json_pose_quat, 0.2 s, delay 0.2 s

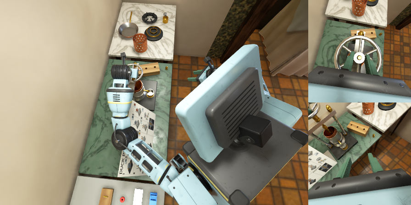R 458 -183 1075, 65 18 -74, 26 -97 -1, 50. L 692 101 1082, 40 -40 -82, -72 -70 0, 31. Base. Camera 217 279 1801, 30 -22 -93, -59 -81 0
{"right": {"position": [0.458, -0.183, 1.075], "rotation": [0.052, -0.925, -0.119, -0.357], "gripper": 0.050}, "left": {"position": [0.692, 0.101, 1.082], "rotation": [0.113, 0.880, -0.372, 0.274], "gripper": 0.031}, "base": [0.000, 0.000, 0.000]}

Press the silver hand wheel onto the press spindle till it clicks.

{"left": {"position": [0.692, 0.101, 1.064], "rotation": [0.113, 0.882, -0.372, 0.267], "gripper": 0.001}}
